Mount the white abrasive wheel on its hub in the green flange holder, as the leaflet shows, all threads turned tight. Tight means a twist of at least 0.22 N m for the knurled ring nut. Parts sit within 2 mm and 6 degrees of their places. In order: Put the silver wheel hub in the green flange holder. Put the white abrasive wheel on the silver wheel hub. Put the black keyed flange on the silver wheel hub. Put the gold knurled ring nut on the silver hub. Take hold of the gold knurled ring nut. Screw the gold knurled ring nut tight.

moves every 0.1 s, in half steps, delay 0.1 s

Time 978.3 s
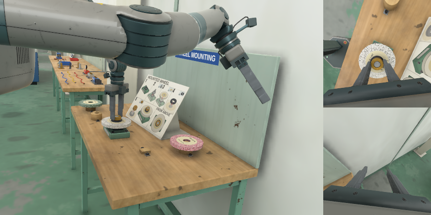C516 R579541428563576485476500403074e490504368 L451606553501600500568499573046e402474581

L499498496500630500500
L499498496500630500500
L499498496500630500500
L496498496500622500500
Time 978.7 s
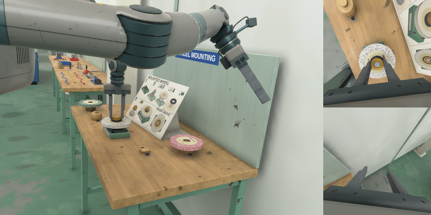C516 R579541428563576485476500403074e490504368 L451606553500600500600500510046e404473581

L496498496500610500500
L496498496500592500500
L496498496500576500500
L496498496500564500500
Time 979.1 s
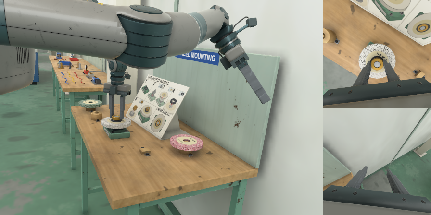C516 R579541428563576485476500403074e490504368 L451606553500600500590500456046e406472580

L496498496500558500500
L496498496500556500500
L496498496500556500500
L496498496500556500500
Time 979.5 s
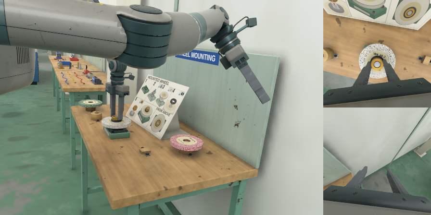C516 R579541428563576485476500403074e490504368 L451606553501600500571500430046e407471580

L496498496500556500500
L496498496500556500500
L496498496500556500500
L496498496500558500500
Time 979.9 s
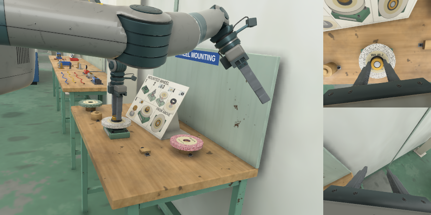C516 R579541428563576485476500403074e490504368 L451606553501600500546500411046e408470580

L496498496500556500500
L497496497500546500500
L497496497500534500500
L497496497500526500500
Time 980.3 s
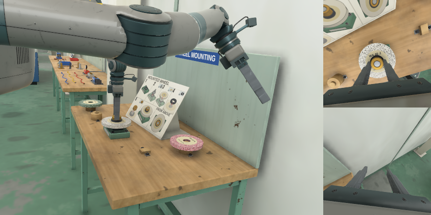C516 R579541428563576485476500403074e490504368 L451606553500600500522500402046e409469579

L497496497500522500500
L499496496500522500500
L500496497500522500500
L497498497500496500500
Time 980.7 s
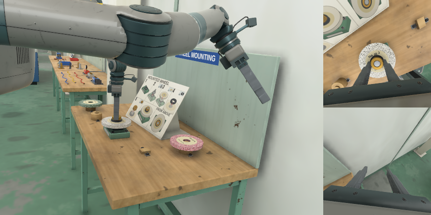C516 R579541428563576485476500403074e490504368 L451606553500600500511500401045e410469579

hold
hold
hold
hold
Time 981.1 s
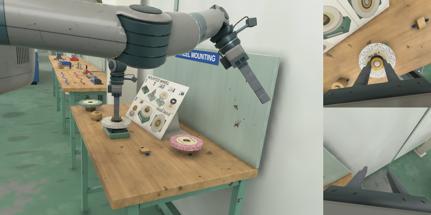C516 R579541428563576485476500403074e490504368 L451606553500600500514500401045e410469579

L497498497500514500500
L497498497500532500500
L497498497500548500500
L497498497500556500500
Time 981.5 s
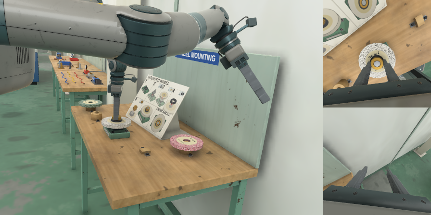C516 R579541428563576485476500403074e490504368 L451606553500600500502500400046e410468579

L497498497500558500500
L499498496500556500500
L499498496501546499500
L499498496501536499500
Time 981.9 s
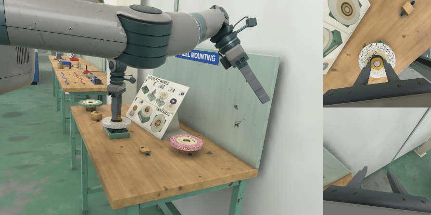C516 R579541428563576485476500403074e490504368 L451606553500600500473500404046e412467578

L497498497499526499500
L496498496499522499500
L496498496500518500500
L496498496500518500500
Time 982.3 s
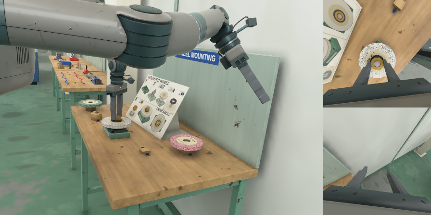C516 R579541428563576485476500403074e490504368 L451606553501600500461500408046e413466578

hold
hold
hold
L497496494500502500500
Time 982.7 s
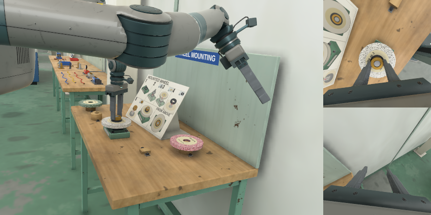C516 R579541428563576485476500403074e490504368 L451606553500600500456500410046e413466578

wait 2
L497498494500518500500
L499496496500536500500
L499496496500548500500e535482487
L497496497500554500500e572464470
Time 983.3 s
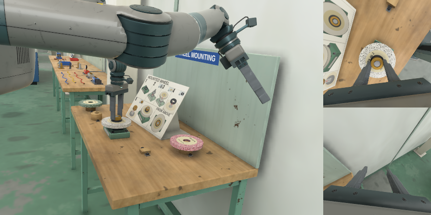C516 R579541428563576485476500403074e490504368 L451606553500600500448500415046e415465577

L497498497500556500500e602452455
L496498496501556499500e612452448
L497498494500554500500e606462448
L496498496500554500500
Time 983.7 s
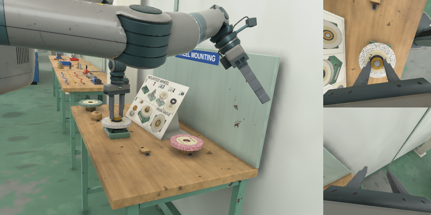C516 R579541428563576485476500403074e490504368 L451606553501600501425501434046e429458570

L496498496500540500500
L496498496500524500500
hold
hold
